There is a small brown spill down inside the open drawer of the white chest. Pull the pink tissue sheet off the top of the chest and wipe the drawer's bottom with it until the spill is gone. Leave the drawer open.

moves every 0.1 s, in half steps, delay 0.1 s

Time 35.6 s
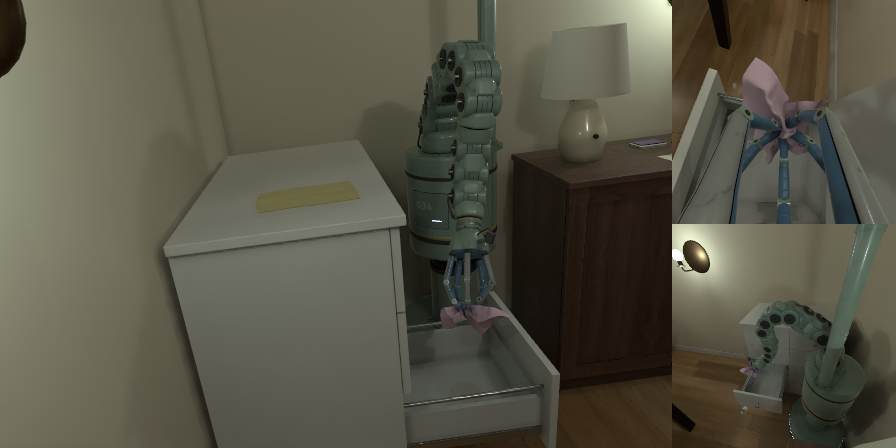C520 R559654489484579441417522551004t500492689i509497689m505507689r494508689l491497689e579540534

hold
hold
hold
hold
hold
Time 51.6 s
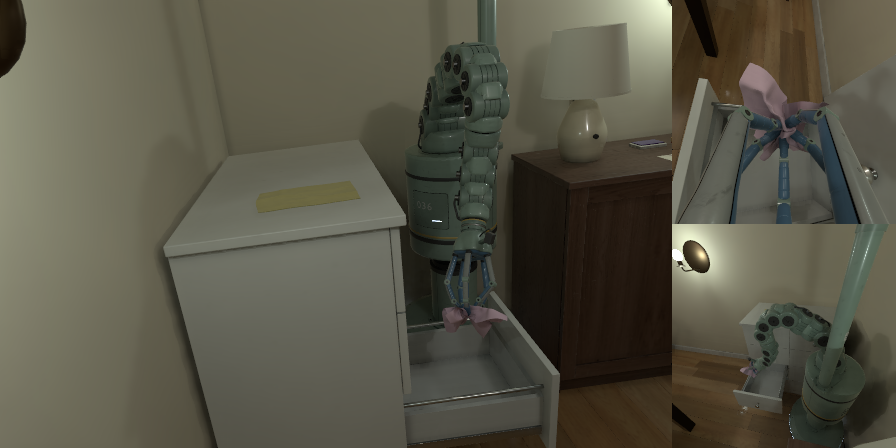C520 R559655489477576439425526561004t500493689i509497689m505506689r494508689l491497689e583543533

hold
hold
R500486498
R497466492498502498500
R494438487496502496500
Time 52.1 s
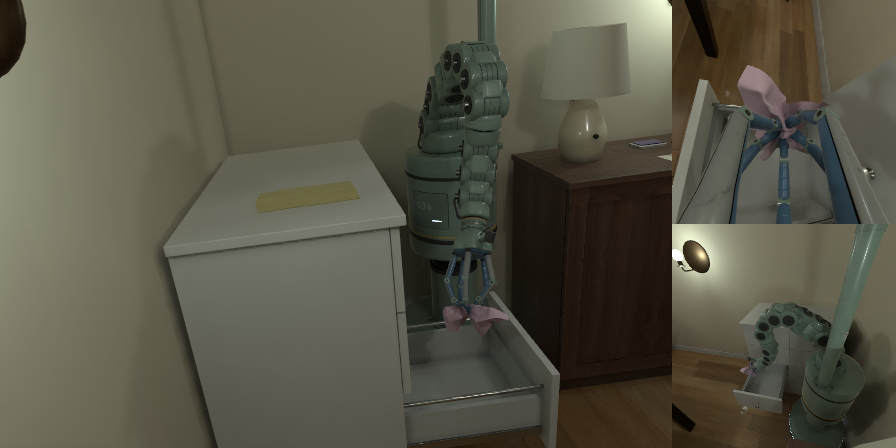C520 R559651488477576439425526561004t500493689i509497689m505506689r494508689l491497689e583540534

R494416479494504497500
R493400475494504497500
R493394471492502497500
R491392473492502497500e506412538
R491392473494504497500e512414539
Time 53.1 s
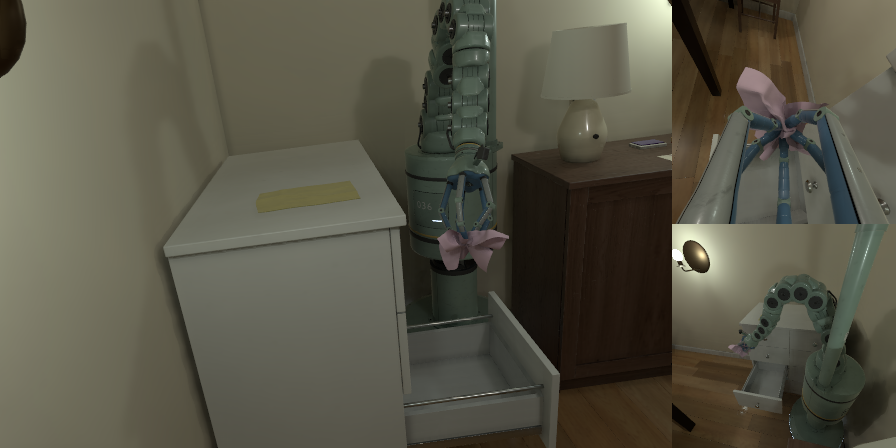C520 R555597475478569431431539561004t500493689i509497689m505506689r494508689l491497689e580496553

R482394486493504495500
R473396493491504495500
R468396500491506495500
R457402515493508495500
R451408526493508495500
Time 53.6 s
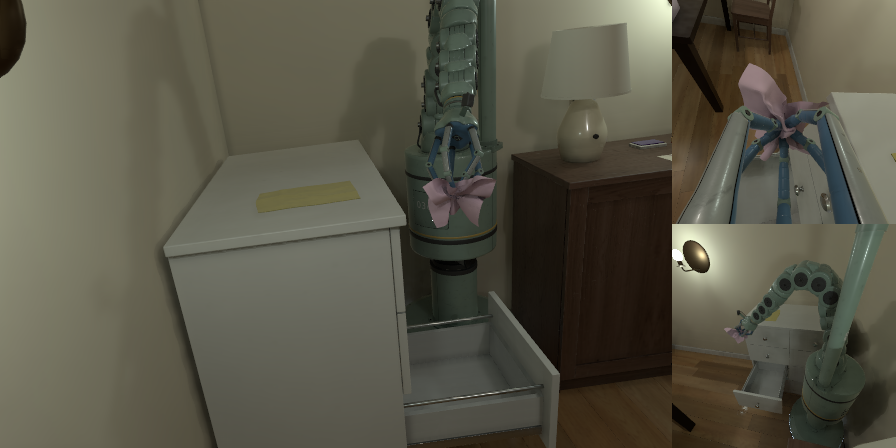C520 R548569474478565427436547561004t500493689i509497689m505506689r494508689l491497689e575481567

R440422541495510494500
R433432550495512494500
R430446560495514494500t500516493
R427460566496514496500
R426468573498514496500
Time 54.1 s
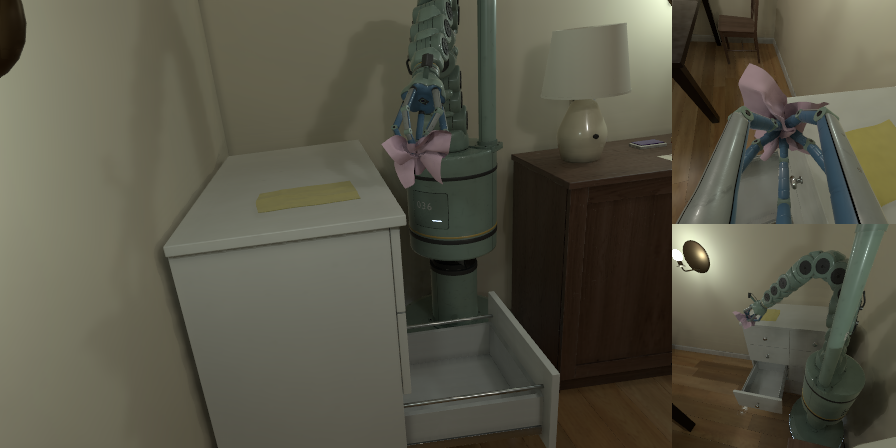C520 R530552488474562426444553564004t500493689i509497689m505506689r494508689l491497689e564471585

R426472575499516494500
R428474578499516492500
R429482582501514490500
R431484586502514486500
R435488588502514484500
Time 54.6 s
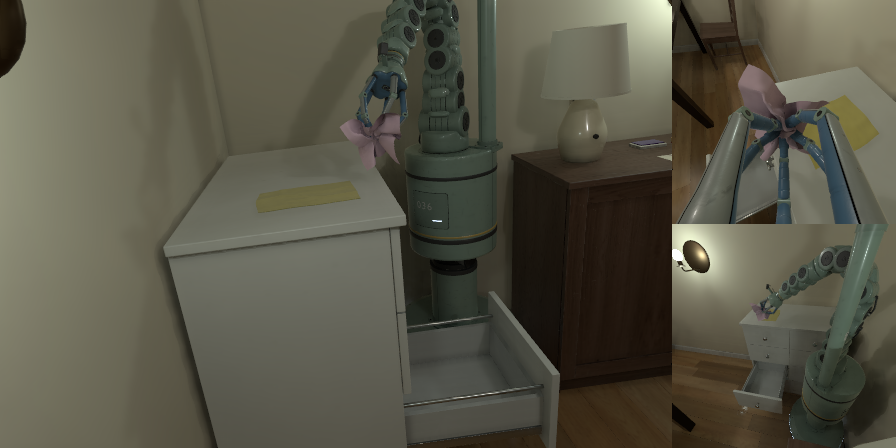C520 R511546509470563429457558569004t500493689i509497689m505506689r494508689l491497689e555468605

R440494591502514484500e468500574
R438496595502514482500
R442500597504514477500
R445502599501512476500
R449506600501512476500
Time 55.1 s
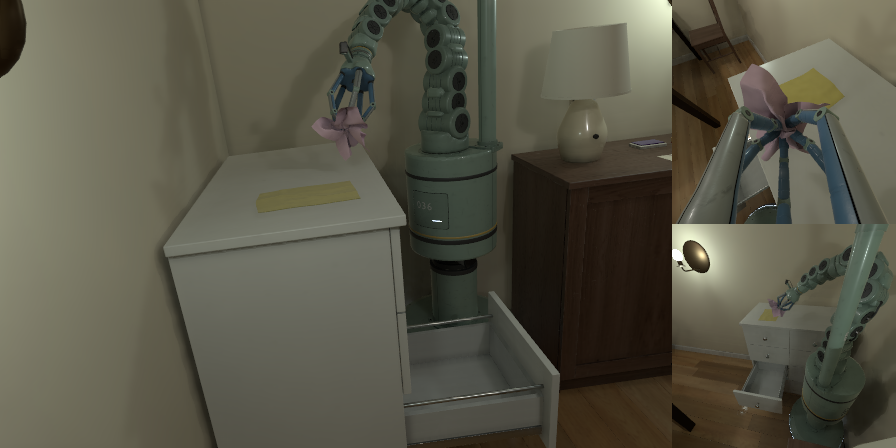C520 R496545534475568432476564573004t500493689i509497689m504506689r494508689l491497689e546469626

R451510602499514474500
R453518600499514474500
R453524600497514474500
R454538594496516478500
R460552589496516482500
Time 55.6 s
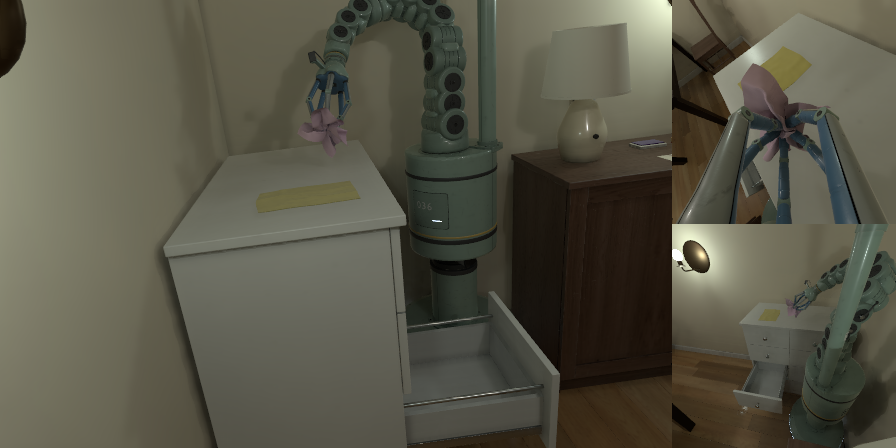C520 R484550561481570431499570572004t500493689i509497689m504506689r494508689l491497689e539475643

R468564574498514486500
R475566561501514492500e480540538
R483560544502512496500e487536530
R487550532502508498500
R490536519502506500500
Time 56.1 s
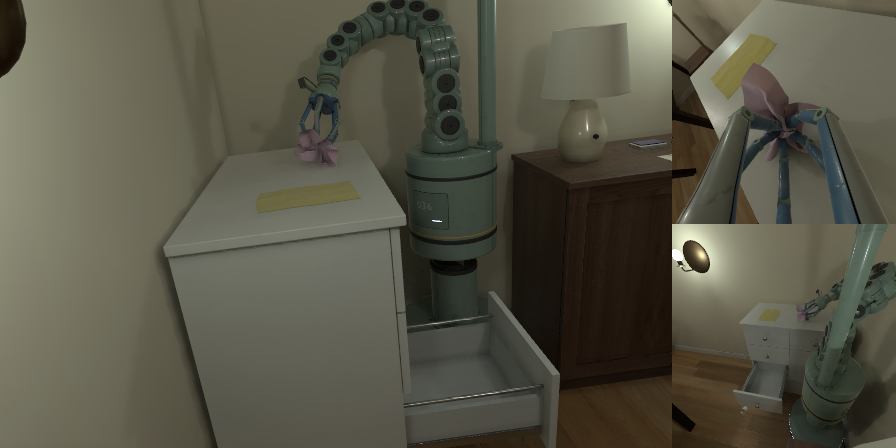C520 R478566575479570432512571569004t500493689i509497689m504506689r494508689l491497689e534486654

R493520513
hold
R500502502502502500500
hold
hold
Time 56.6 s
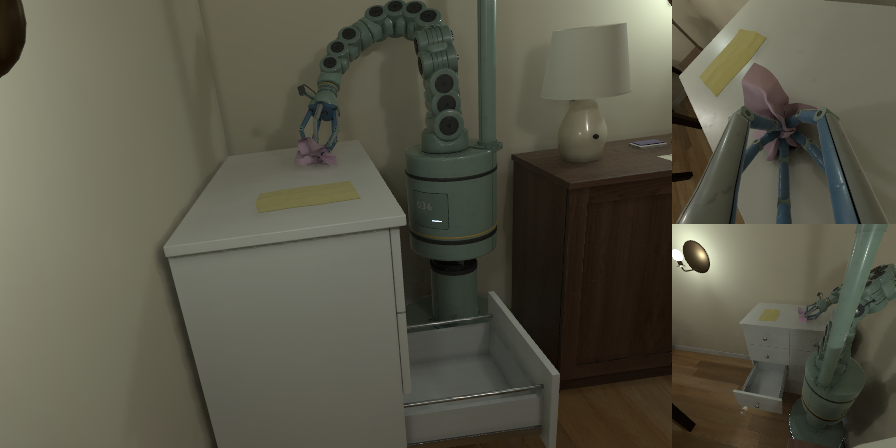C520 R477568577478571433513570570004t500493689i509497689m504506689r494508689l491497689e534487654

hold
R500500498
hold
Rt500512494i480507490m488484490r513483490l520507490
R500498500t500492500i501500498m501502498r500501498l499500498
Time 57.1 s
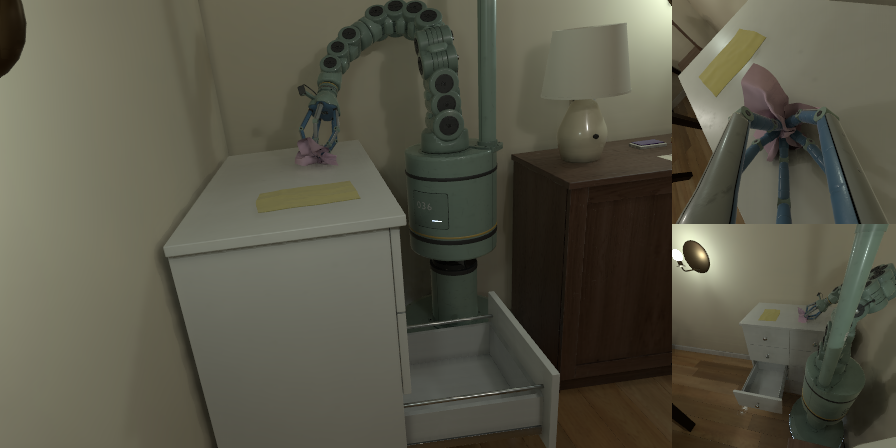C520 R477568577478571433513570570004t500493689i510497689m504506689r494508689l491497690e533487654

R500496500t500467502i527491502m518525502r483524502l472491502
R500494500t500457503i538488503m525535503r476533503l461487502
R500494500t500469501i533489502m522530502r479529502l466489502
R500496500t500488500i515495500m510513500r491513500l485495500
R500498500r495507501
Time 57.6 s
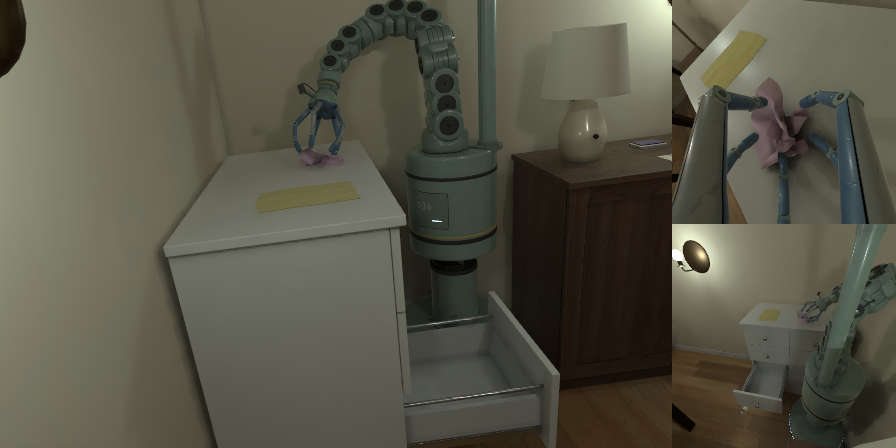C520 R477567577478571433513570570086t500449691i548484691m530541691r473537691l452484691e534486654

R500498500r495507501
R500496500r495507501
R500496500r495507500
R500496500r495506500
R500496500
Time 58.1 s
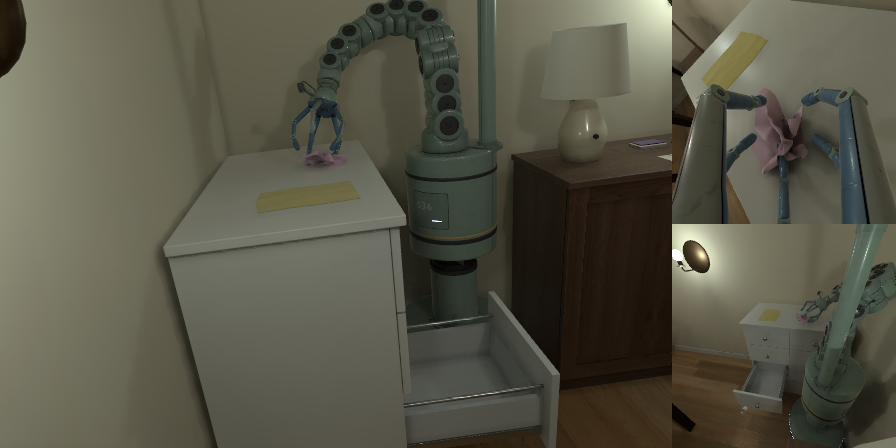C520 R477566577478571433514570570091t500449691i548484691m530541691r469542691l452484691e534485653

R500494502r497504501
R500488504
R503476506r499501500
R503458510500502500500r502497500
R504444514500504500500r503496500
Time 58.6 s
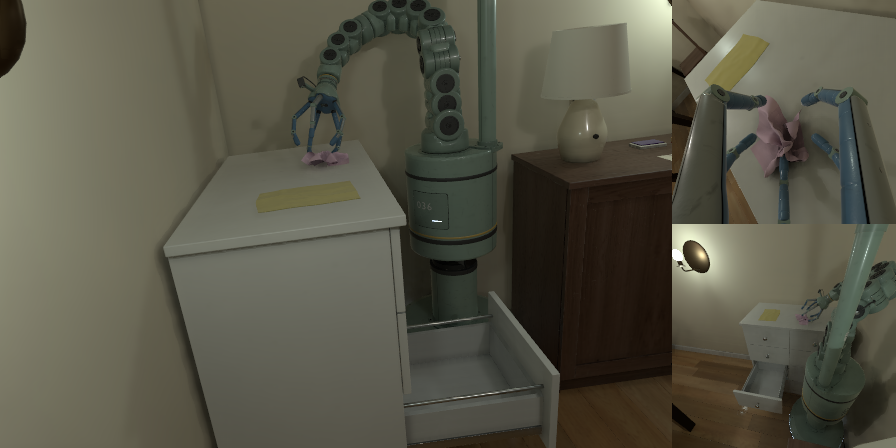C520 R477560578477571433514570570093t500449691i548484691m530541691r467545692l452484691e537482653

R508434515500504500500
R508428517
R506422517498504500500
R506424517
R508426517500504498500
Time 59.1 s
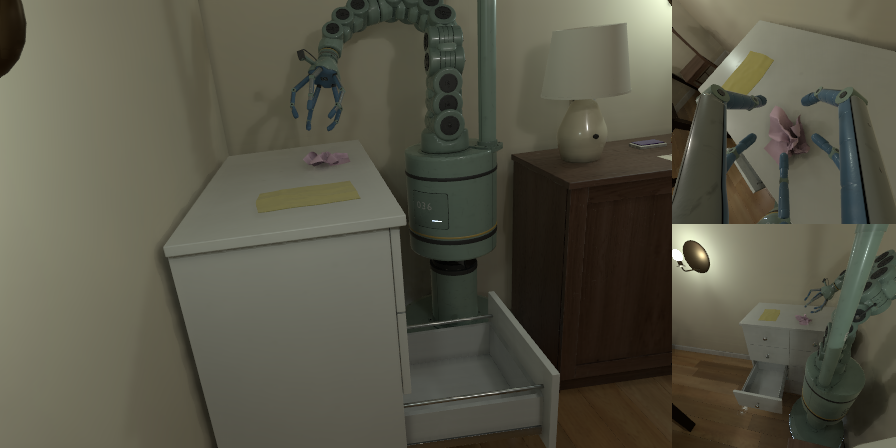C520 R479541583474571434516570569091t500449691i549484691m530541691r469542692l451484691e547472652

R504428518500504500500
R506436515
R504448514498502500500
R503466508
R502482504
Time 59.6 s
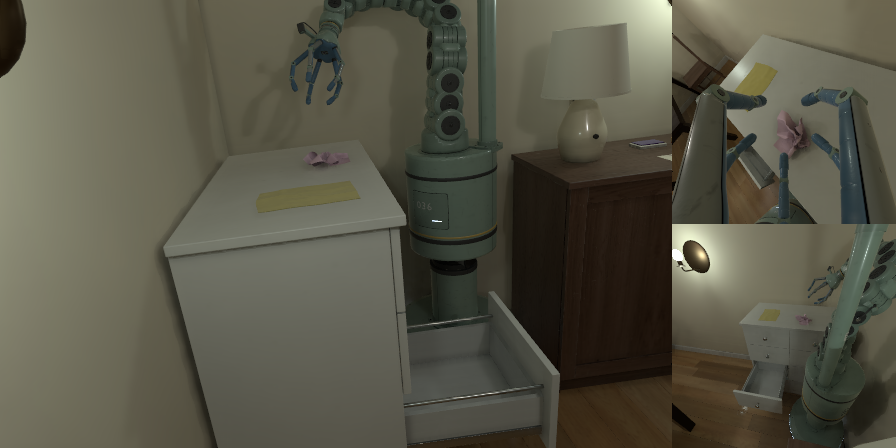C520 R481526587472571435518570569091t500449691i549484691m530541691r469542692l451484691e553466651

hold
R500498500
hold
hold
hold
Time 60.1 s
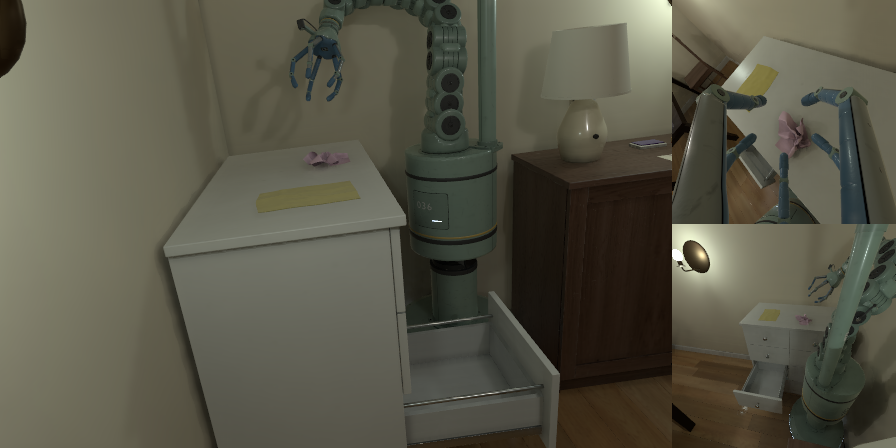C520 R481525587473571435518571569091t500449691i549484691m530541691r469542692l451484691e553466651

hold
hold
hold
hold
hold
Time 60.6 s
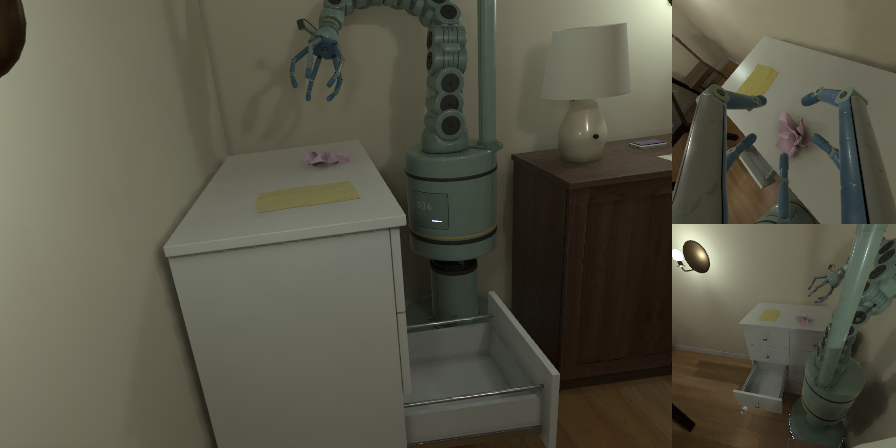C520 R481525587473571435518571569091t500449691i549484691m530541691r469542692l451484691e553466651

hold
hold
hold
hold
hold
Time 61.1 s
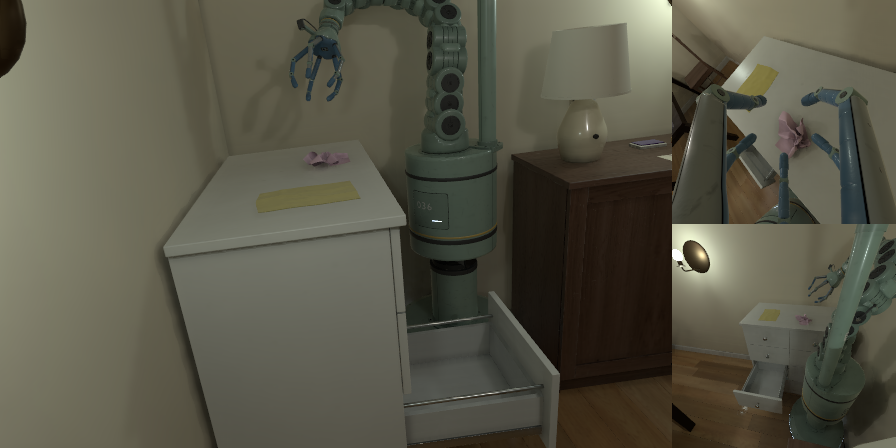C520 R481525587473571435518571569091t500449691i549484691m530541691r469542692l451484691e553466651

hold
hold
hold
hold
hold
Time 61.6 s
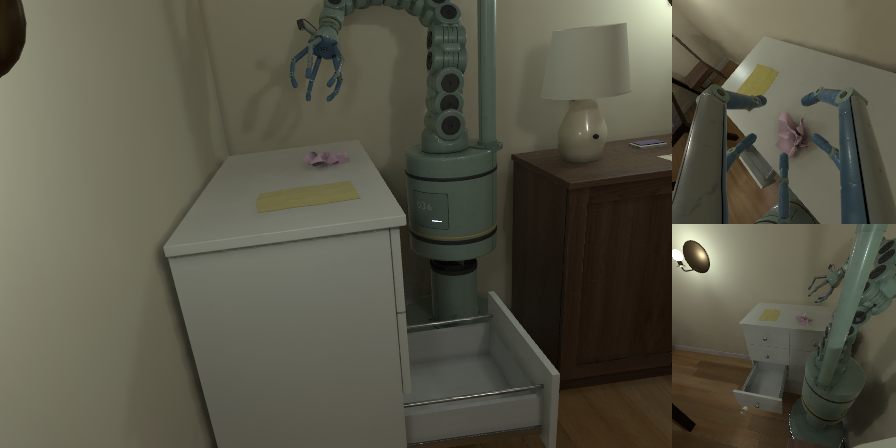C520 R481525587473571435518571569091t500449691i549484691m530541691r469542692l451484691e553466651

done
